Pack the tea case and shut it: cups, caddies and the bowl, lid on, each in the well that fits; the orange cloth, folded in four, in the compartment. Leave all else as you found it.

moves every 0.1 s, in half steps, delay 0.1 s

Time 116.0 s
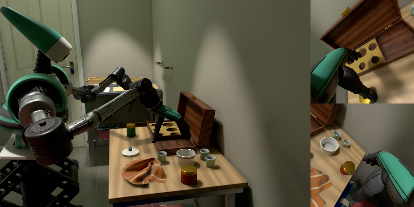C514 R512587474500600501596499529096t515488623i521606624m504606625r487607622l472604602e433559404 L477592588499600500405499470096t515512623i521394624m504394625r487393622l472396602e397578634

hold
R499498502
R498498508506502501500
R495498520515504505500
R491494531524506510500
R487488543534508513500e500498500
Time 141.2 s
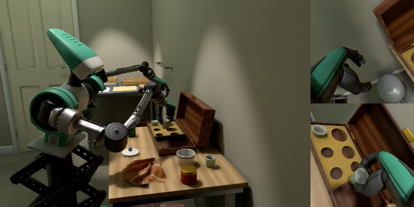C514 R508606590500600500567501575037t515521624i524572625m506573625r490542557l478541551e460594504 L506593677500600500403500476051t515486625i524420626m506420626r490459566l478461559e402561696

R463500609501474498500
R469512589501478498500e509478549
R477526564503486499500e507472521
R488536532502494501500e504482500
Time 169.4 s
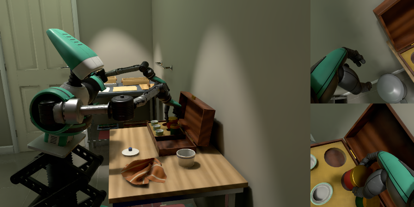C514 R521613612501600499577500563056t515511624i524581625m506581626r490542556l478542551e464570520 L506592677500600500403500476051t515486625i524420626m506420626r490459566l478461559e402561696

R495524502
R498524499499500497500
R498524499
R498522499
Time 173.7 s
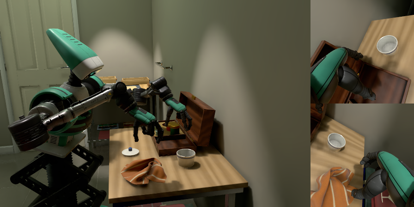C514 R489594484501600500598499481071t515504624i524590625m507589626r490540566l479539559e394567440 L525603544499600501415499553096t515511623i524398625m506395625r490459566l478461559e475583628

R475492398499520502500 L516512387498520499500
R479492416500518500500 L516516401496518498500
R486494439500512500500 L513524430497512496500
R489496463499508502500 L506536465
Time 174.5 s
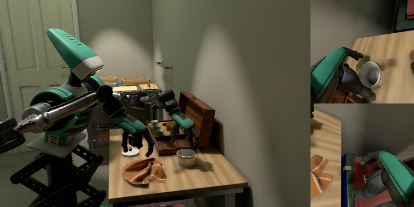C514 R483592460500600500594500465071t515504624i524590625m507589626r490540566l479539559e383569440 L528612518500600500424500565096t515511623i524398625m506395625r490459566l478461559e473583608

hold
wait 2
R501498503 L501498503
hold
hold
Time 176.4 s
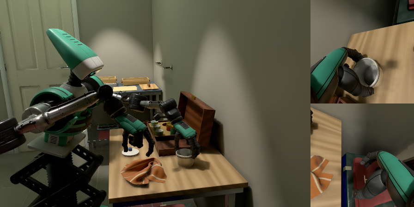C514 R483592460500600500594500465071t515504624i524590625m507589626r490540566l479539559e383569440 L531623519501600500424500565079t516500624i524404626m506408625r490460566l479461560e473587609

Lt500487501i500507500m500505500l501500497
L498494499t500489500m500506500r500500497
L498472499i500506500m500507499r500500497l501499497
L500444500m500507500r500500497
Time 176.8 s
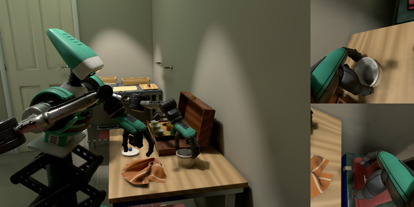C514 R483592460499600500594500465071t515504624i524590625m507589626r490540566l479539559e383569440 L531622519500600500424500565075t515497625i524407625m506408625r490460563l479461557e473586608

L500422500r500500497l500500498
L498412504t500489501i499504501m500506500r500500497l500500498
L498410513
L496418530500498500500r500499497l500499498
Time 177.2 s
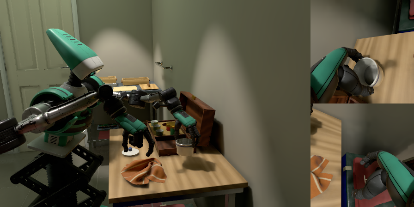C514 R483592460500600500594500465071t515504624i524590625m507589626r490540566l479539559e383569440 L531608519500600500424500565075t515498625i524408625m506409625r490460560l479461554e474580607

L492444565499488502500e513482555
L488470599499476502500
L487490619502472501500t500489500i500505500r499499499l500499499
L486498623502474501500
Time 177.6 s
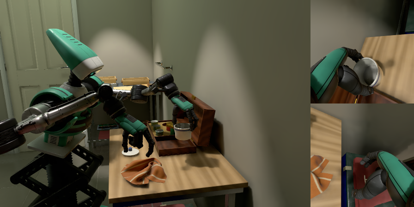C514 R483592460499600500594501465071t515504624i524590625m507589626r490540566l479539559e383569440 L529595535501600499417501555075t515498625i523407626m506409625r490459557l479460552e476578624

L486502623501474503500
L486504623501474503500r500499499l500499499e481514600
L486504623501474503500e473510598
L485504624501474503500e467508593
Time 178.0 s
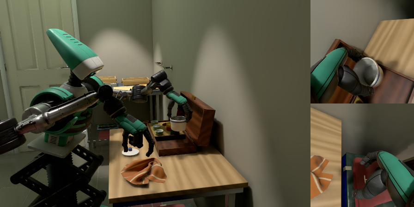C514 R483592460499600500594500465071t515504624i524590625m507589626r490540566l479539559e383569440 L525595562501600499407501538074t515498625i524408625m506409625r490458556l478458551e472582646

L485502624501474503500e462508590
L487504625502474501500e456506588
L487504623502474501500e449502584
L486504623501474503500e442496580
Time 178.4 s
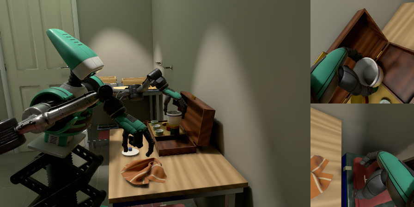C514 R483592460499600500594501465071t515504624i524590625m507589626r490540566l479539559e383569440 L522596589501600500402501519074t515498625i524408625m506409625r490458556l478458551e462583665

L486502623501474503500
L487502625501474503500
L486502623499474502500
L487504619500474500500
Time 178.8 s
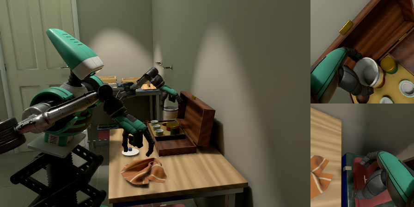C514 R483592460500600500594500465071t515504624i524590625m507589626r490540566l479539559e383569440 L519596616500600499400500499074t515498625i524408625m506409625r490458556l478458551e446581681

L488516599502478501500
L489530575502482501500
L495546542
L498556517
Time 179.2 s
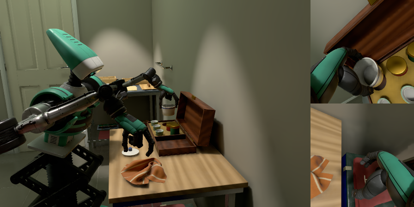C514 R483592460500600500594500465071t515504624i524590625m507589626r490540566l479539559e383569440 L516601635500600500401500484074t515498625i524408625m506409625r490458556l478458551e433578689

L500556504
L500546500
L500526500
hold
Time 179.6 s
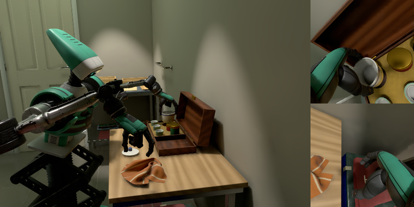C514 R483592460499600500594500465071t515504624i524590625m507589626r490540566l479539559e383569440 L516612636500600500401500484074t515498625i524408625m506409625r490458556l478458551e431579690

Lt502489501i499505501r500499500
L498498499
L498500499
L498508499503500499500
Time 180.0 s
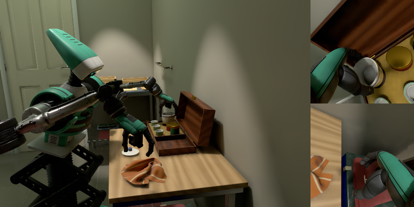C514 R483592460500600500594500465071t515504624i524590625m507589626r490540566l479539559e383569440 L516613636500600500401500484075t516498625i523407626m506409625r490457556l478458551e430579690

L496518498
L496522498503500499500t499489500
L498522499
L500522500
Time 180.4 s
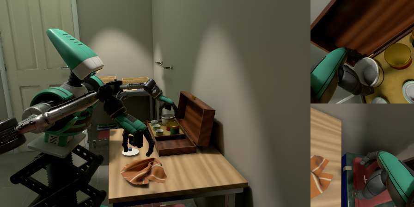C514 R483592460499600500594500465071t515504624i524590625m507589626r490540566l479539559e383569440 L516617636501600502401501484075t516498625i523407626m506409625r490457556l478458551e430580691

L500522500
L500512500
hold
hold
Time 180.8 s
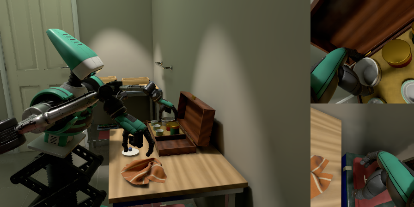C514 R483592460499600500594500465071t515504624i524590625m507589626r490540566l479539559e383569440 L516621636501600502401501484075t515498625i523408626m506409625r490457556l478458551e430580691

hold
Lt500492500i500504500m500504499
Lt500497500i500501500m500501500
Lt500501500i500499500m500499500
Lt500501500i500499500m500499500
Lt500502500i500498500m500498500
Lt500502500i500498500m500498500
Lt500505500i500495500m500494500r500501501l500501501
Li500497500r500500503l500500503
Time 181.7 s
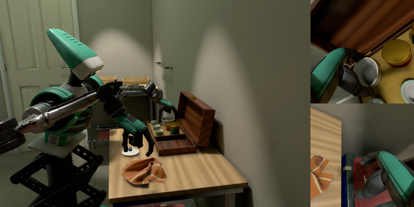C514 R483592460500600500594500465071t515504624i524590625m507589626r490540566l479539559e383569440 L516620636501600502401501484083t515502624i524404626m506405625r490457556l478458551e430580691

Lr500501504l500501503
Lr500503505l501502506
L500496500r500502506
L500472500i500499500l500500503
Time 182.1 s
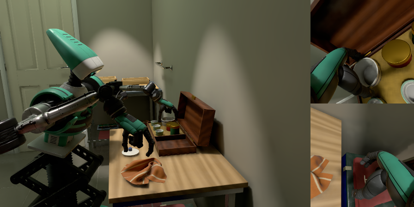C514 R483592460499600500594500465071t515504624i524590625m507589626r490540566l479539559e383569440 L516620636501600502401501484088t515505624i524402626m506401625r490459561l478460556e430580691

L498446499t500497500i500502500m500503500r500500504l500501503e504484502
L496430489500502500500t500491500i500508500m500509500
L494430477500506500500t500488500i500511500m500512500
L488452461500518500500t500488500i500510500m500512500
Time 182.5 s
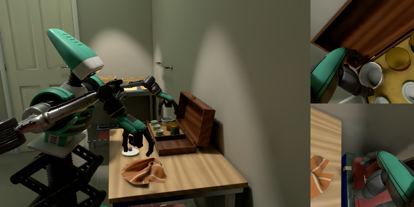C514 R483592460500600500594500465071t515504624i524590625m507589626r490540566l479539559e383569440 L515609634501600502401501485077t515499625i524407626m506407625r490460566l478461560e431578690

L483476449500530500500t500488500i500510500m500512500
L480492436500538500500t500489500i500511500m500512500
L478498428500540500500t500489500i500511500m500512500
L477500426499538502500i500506500m500505500
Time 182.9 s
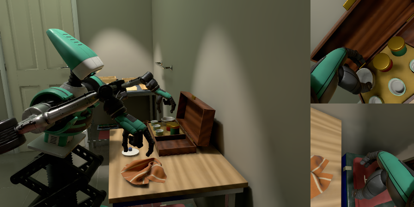C514 R483592460499600500594500465071t515504624i524590625m507589626r490540566l479539559e383569440 L511604620501600502401501512046t515484624i524422626m506424625r490460566l478461560e437580687

L478502424499538502500t500498500i500506500m500504500
L475502425500538500500t500502500i500501500m501500500
L474502427498538499500t500497499i500504499m500503499r500500499l501499499
L471502429497538501500t500498500i500501500m500501500r499500500l501500500
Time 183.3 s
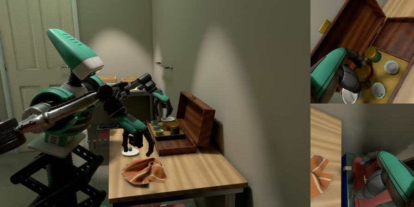C514 R483592460499600500594500465071t515504624i524590625m507589626r490540566l479539559e383569440 L507604605501600502407500537040t515482625i524426626m507427625r490460566l478461560e442582684

L470502431499538502500t500497500i500503500r499500500
L467500432500538500500t500494500i500504500m500503500r500500498l500500499e528508476
L464502433500538500500t499500500i500499500m500500501r501500500l500499500
L461500436500538500500i500498500m500499500l500499500
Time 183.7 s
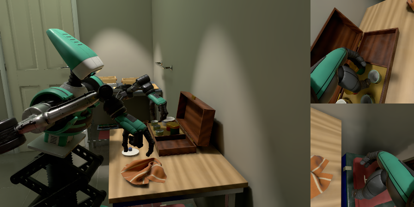C514 R483592460500600500594500465071t515504624i524590625m507589626r490540566l479539559e383569440 L499605588501600501424500565031t515476624i523430625m506429625r490460565l479461559e450586677

L457502438499538502500t500503500r500500501l500500501
L454500439497538501500
L452500440497536501500
L449500441500536500500
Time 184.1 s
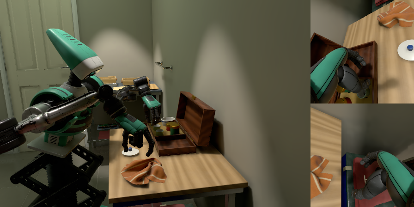C514 R483592460499600500594500465071t515504624i524590625m507589626r490540566l479539559e383569440 L489605574501600500445500584037t515479624i524427626m506427625r490460566l478461560e456589670

L445500444500538500500
L445500445500538500500
L445500445499538502500
L445500445499538502500
